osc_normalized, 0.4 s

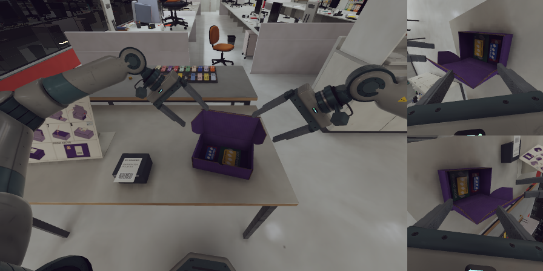R 559 -162 1031, 21 62 -76, 25 72 65, 113. L 593 106 1031, 6 -65 -76, -6 75 -65, 112. Base. Head 7 44. Camera 134 10 1381, 71 9 -70, 12 -99 0

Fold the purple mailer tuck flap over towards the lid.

[-0.033, 0.007, -0.256, 0.000, 0.000, 0.000, -0.76, -0.039, 0.005, -0.263, 0.000, 0.000, 0.000, -0.74, 0.000, 0.000, 0.000, 0.000, 0.000]
